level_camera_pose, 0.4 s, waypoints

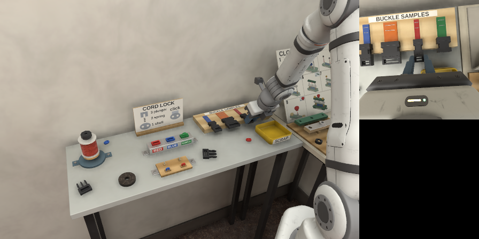R 282 571 855, -19 87 46, 92 0 38, 25. Camera 610, 0 55 83, 100 1 0
R570643464481587546592500538025

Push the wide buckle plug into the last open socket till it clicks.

R571643463482587545592499538038
